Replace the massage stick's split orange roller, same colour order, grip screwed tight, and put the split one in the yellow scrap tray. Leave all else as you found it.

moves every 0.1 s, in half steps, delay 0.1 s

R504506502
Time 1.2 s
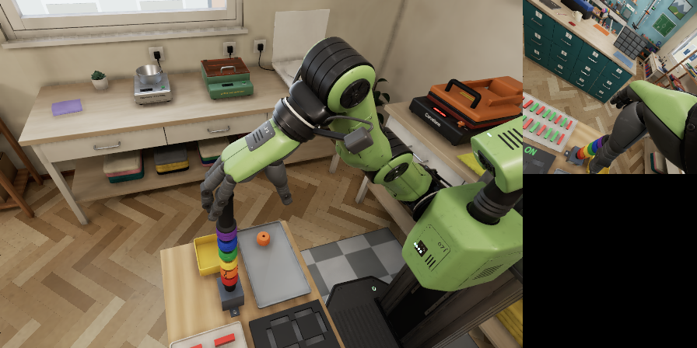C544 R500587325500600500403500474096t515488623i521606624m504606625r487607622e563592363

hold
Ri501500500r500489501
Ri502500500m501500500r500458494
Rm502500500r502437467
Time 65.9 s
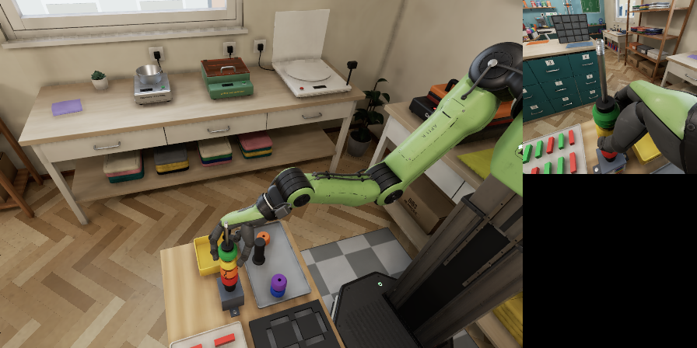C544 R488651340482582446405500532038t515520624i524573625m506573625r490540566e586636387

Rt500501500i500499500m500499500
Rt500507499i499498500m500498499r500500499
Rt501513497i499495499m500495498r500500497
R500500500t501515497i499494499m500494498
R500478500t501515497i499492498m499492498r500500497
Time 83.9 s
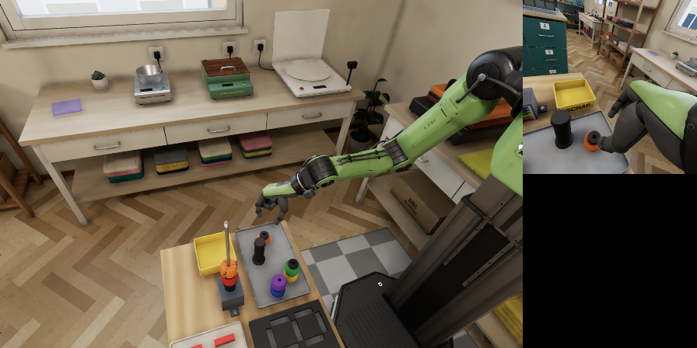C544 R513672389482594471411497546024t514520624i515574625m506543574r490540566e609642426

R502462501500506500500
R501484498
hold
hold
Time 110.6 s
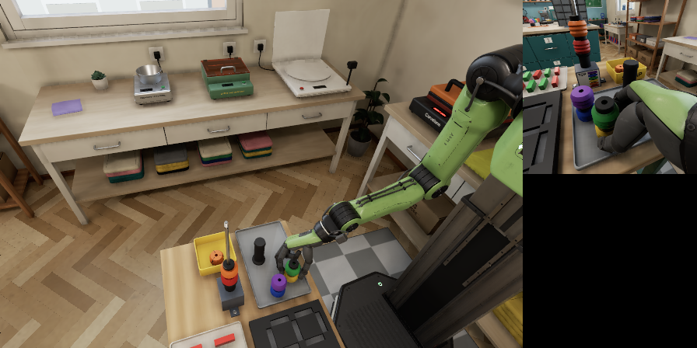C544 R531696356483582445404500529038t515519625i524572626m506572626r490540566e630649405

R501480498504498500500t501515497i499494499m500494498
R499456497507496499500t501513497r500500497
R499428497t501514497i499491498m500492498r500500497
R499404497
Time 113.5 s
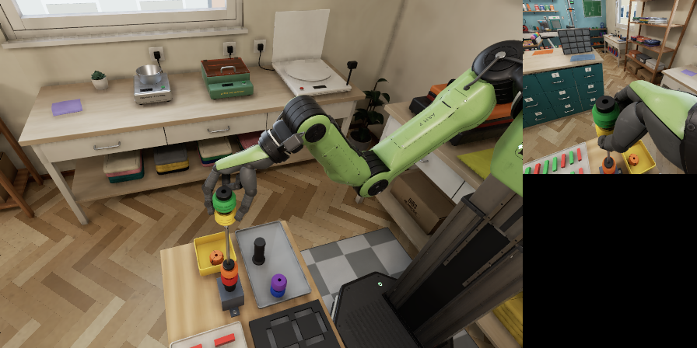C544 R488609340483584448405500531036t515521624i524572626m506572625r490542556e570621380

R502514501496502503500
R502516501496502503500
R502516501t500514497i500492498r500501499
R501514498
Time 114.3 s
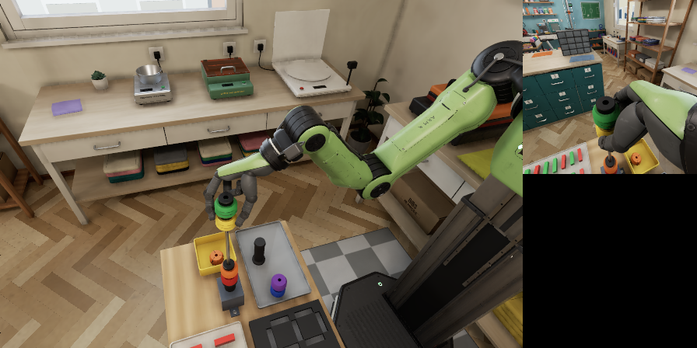C544 R488613340481582446405499532036t514521624i524571625m506572625r490543555e572625382

hold
R501520498
R501540498
R500550500
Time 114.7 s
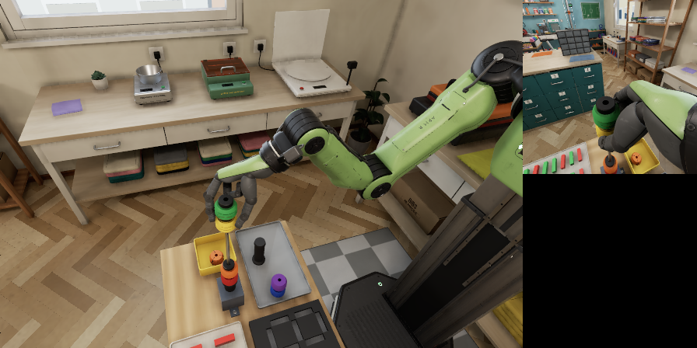C544 R488617340481582446405499532036t514521624i524571625m506572625r490543555e574626382

R500548500
R500548500
R502550501
R502552501t502515497
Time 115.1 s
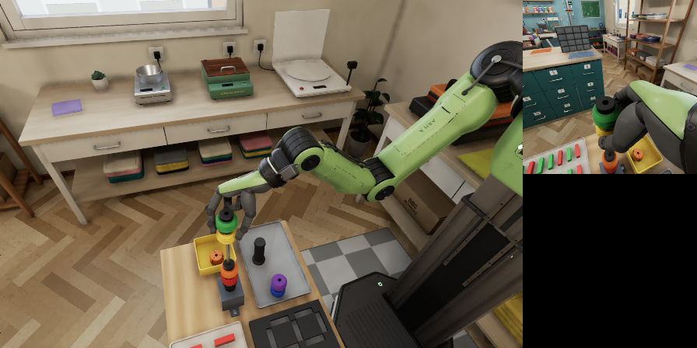C544 R488626340481582446405499532036t514521624i524571625m506572625r490543555e577629384

R500556500
R500568500
R500576500500498500500
R501574498
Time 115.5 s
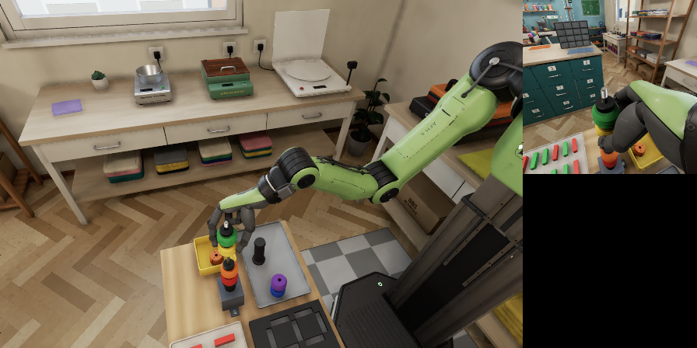C544 R488639340481582446405499532036t515521624i525571625m506571625r490543555e582633385

R500564500
R500544500
R502526501t501511498i499494499m500495499
R500512500t500504500i500498500m500498500
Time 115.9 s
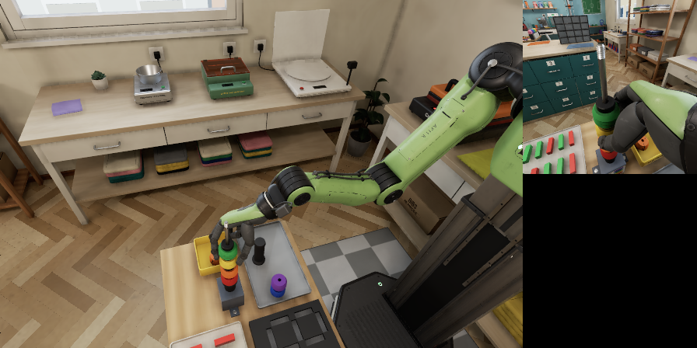C544 R488651340482582446405499531036t515521624i525571625m506571625r490543555e586636387

Rt500499500i500501500m500501500
Rt500498500i500502500m500502500
R500504500t500497500i500503500m500503500
Rt500496500i500504500m500504500
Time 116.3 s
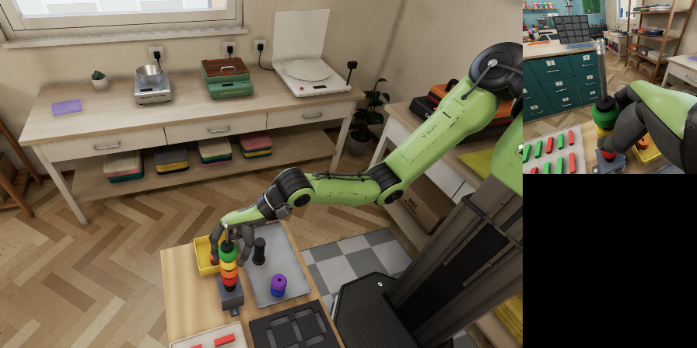C544 R488651340482582446405499531040t515519624i525573626m506573625r490543555e586636387

Rt500495500i500506500m500506500r500498504
Ri499505500r500499505
Rm500503500r500500506
Rr500499506
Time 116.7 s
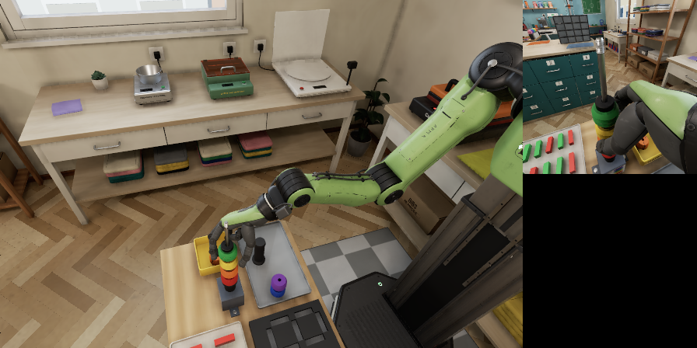C544 R488652340482582446405499531051t515514625i524580626m506579626r490542560e586636387

hold
Rr500499503
hold
hold
R508498524500504500500t500497500i500503500m500503500r500500501
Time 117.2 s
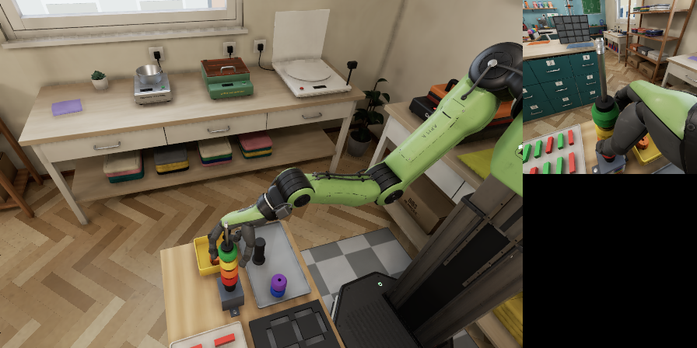C544 R488652340481582446405499531052t515513624i524580626m506580626r490541565e586636387

R521494548500510500500
R535496564500512500500
R547502563500512500500
R559516543
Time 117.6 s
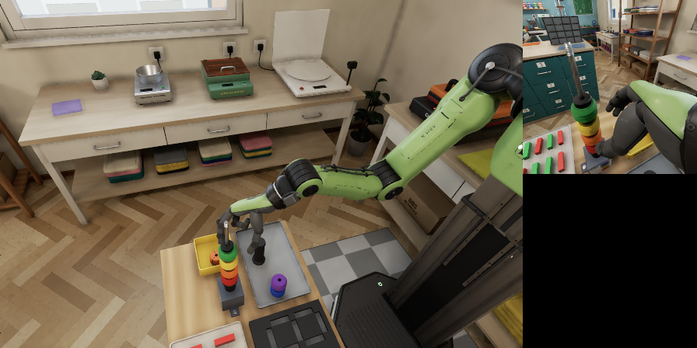C544 R494650351477582448407499538057t515511624i524583626m506583625r490541566e590639394

R570530517500500500500
R577544493500492500500
R581554480500488500500
R577568476499488497500
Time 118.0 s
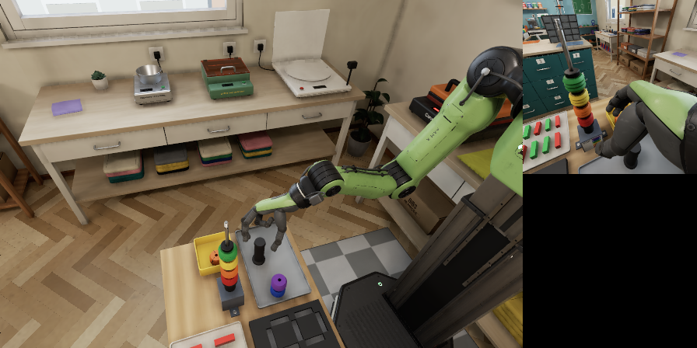C544 R509657354479582447407499536057t515511624i524583626m506583625r490541566e604645401

R564582478499488497500
R544594484500492500500
R528598489500494500500
R512584493
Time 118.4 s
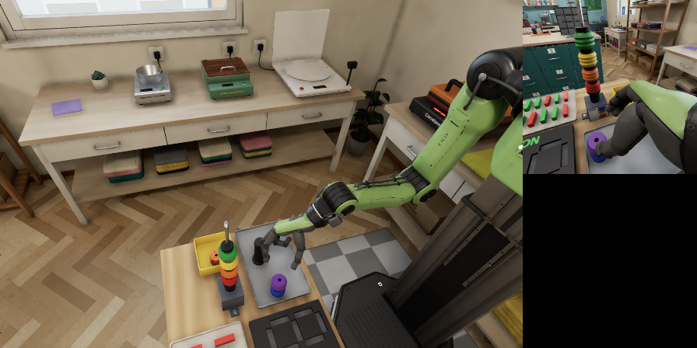C544 R521675350483582445404500529057t515511624i524583626m506583625r490541566e619648400

R504562497
R500532500
R500512500
hold
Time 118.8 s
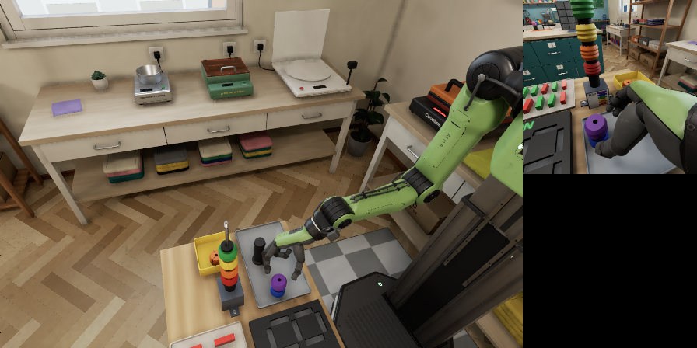C544 R522685350484582445404500528057t515511624i524583626m506583625r490541566e622648400

hold
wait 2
R496524489500498500500t500504500i500499500m500498500
R495546479500496500500t500508499i500497499m500496499r500500498
R495554475500496500500t500502500i500499500m500499500r500499500
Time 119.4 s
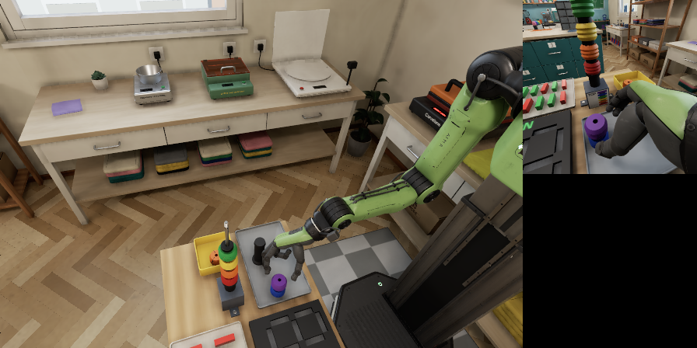C544 R522687349484582445404500528056t515511624i524583626m506583625r490541566e621648399

R494548477500496500500t500506500i500496500m500496500r500500499
R495530487t500504500i500495500m500495500r500500501
R500514496i500495500m500495500
Rt500503500i500495500m500495500
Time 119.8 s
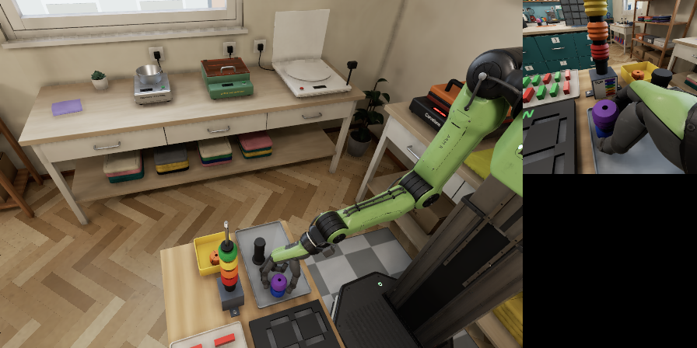C544 R521696344486582444403500525044t515518624i524578625m506578625r490540565e619648395

R500504500t500503500i500495500m500495500
Rt500503500i500495500m500495500
Rt500501500i500499500m500499500
Rt500507499i500498500m500498499r500500499
Rt500513497i499496499m500496498r500500497
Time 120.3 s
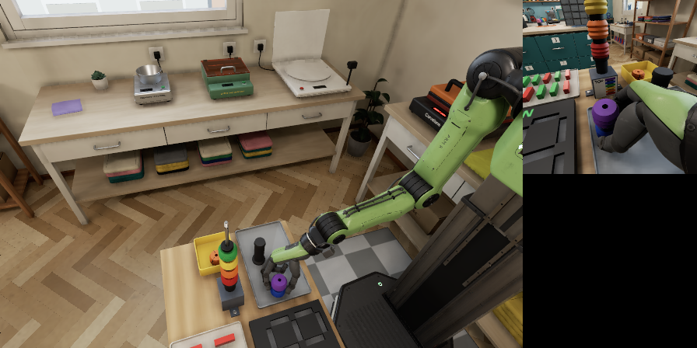C544 R521696344486582444403500525038t516520624i524573626m506573625r490540566e619648395

R500500500t501515497i499494499m500494498
R499480497503498499500t501514497i499492498m500492498r500500497
R499456497507494499500r500500497
R499428497r500500497
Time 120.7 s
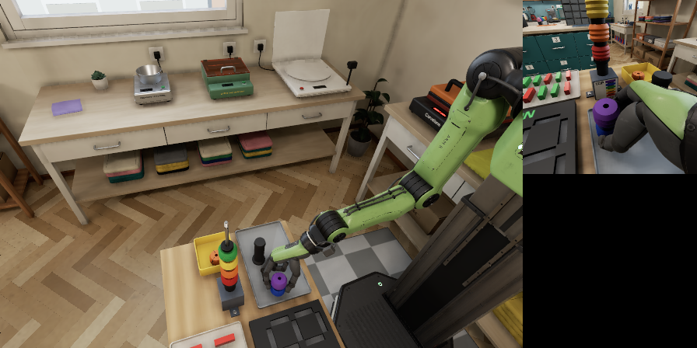C544 R521693344487583445403500524036t515522624i524572625m506572625r490540562e619648395

R498408499i499493499m500493498r500500497
R498398499
R501396498r500501497
R499394497
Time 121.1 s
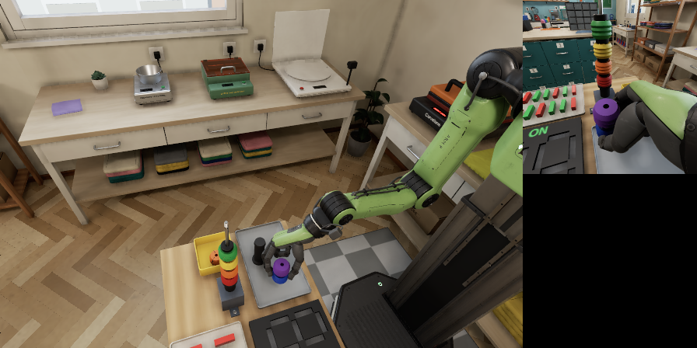C544 R521673345487584447403500523036t515522624i524572625m506572625r490540559e618648395

R499394497
R499394497r500501499
R499396497
R496394498
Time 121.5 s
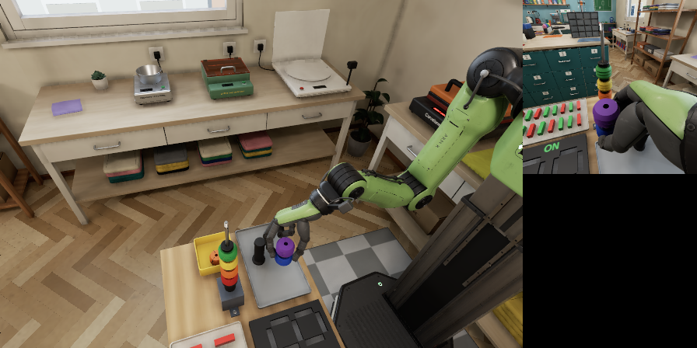C544 R521650344487584447403500523036t515522624i524572625m506572625r490542557e612647392

R495396497
R495396497
R490396497
R476402495500502500500
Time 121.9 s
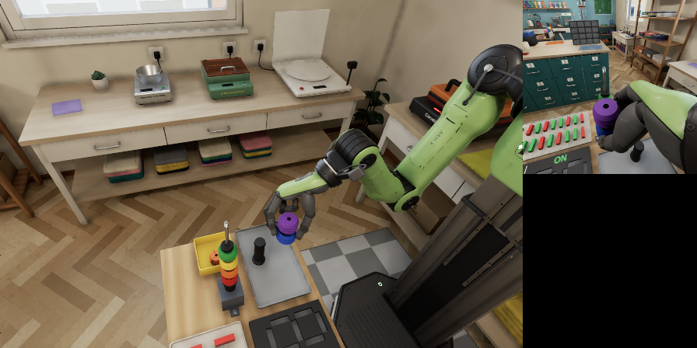C544 R520627344487584447403500523036t515522624i524572625m506572625r490542556e599642387

R457412492500504500500
R434432490500506500500
R416454490500508500500
R407476490500508500500
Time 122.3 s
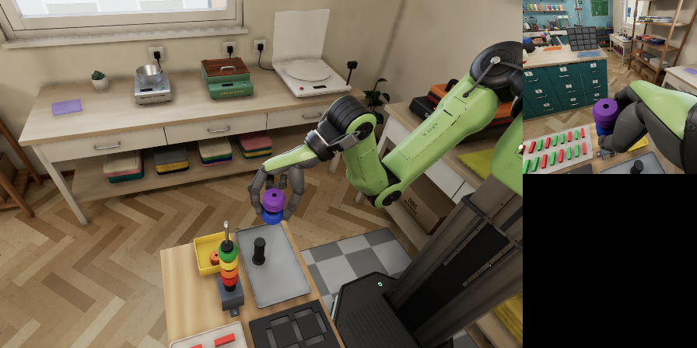C544 R506608342485584447404500527036t515522624i524572625m506572625r490542556e577629381

R407494490500508500500
R424508491
R445514495499504502500
R471512499
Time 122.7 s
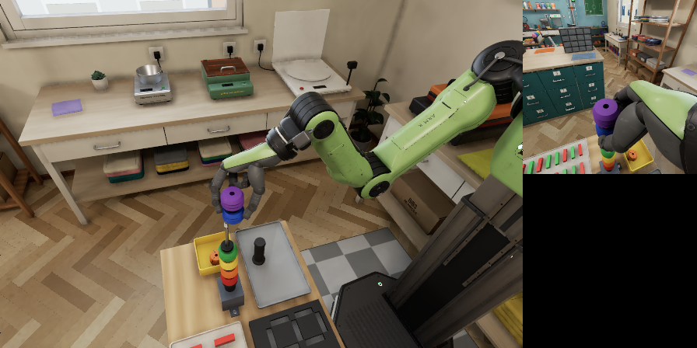C544 R491608340484584448405501530036t515522624i524572625m506572625r490542556e570622380

hold
R499502502
hold
R500504500
